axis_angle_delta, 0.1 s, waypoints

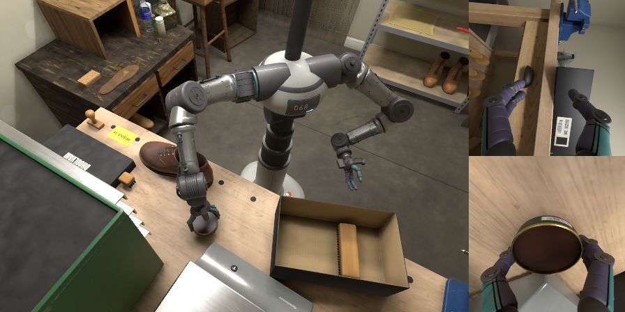R 369 -388 914, 16 5 -99, -29 96 0, 68, tips 0 -40 96, 8 39 97, -8 39 97. L 342 145 851, 99 -12 -5, 5 0 100, 50, tips 0 31 96, 8 -31 97, -8 -30 97. Camera 699 -391 1705, -55 15 -82, 26 97 1

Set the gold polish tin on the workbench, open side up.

right position: 0.1 0.1 -1.8; gripper: 5.3; thumb: 0.0 2.6 -0.2; index: 0.0 -2.1 0.0; middle: 0.0 -2.2 0.0
left position: 0.0 0.0 0.0; rotation: 0.23 0.37 -0.90 0.6; gripper: 5.1; thumb: 0.0 -0.1 0.0; index: 0.0 0.0 0.0; middle: 0.0 -0.1 0.0
